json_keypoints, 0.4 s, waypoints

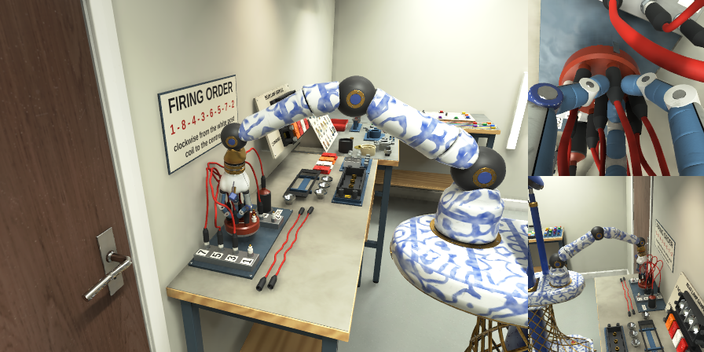R 684 44 130, 11 -12 -99, 98 -15 12, 14, tips 0 -16 146, 12 7 146, -13 8 146. Base. Camera 271 894 623, 32 -87 -37, -94 -34 -3
{"arm": {"points": [671.1, 57.9, 248.7, 667.0, 46.3, 128.1, 700.5, 41.1, 132.3], "thumb": [0.0, -15.6, 145.9], "index": [12.5, 7.1, 146.1], "middle": [-13.1, 7.9, 146.3]}, "base": [0.0, 0.0, 0.000]}

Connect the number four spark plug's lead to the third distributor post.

{"arm": {"points": [670.1, 58.2, 251.1, 656.5, 47.9, 129.4, 708.6, 39.9, 135.8], "thumb": [0.0, -24.3, 146.5], "index": [21.1, 12.2, 146.6], "middle": [-22.6, 12.9, 146.5]}, "base": [0.0, -0.1, 0.000]}
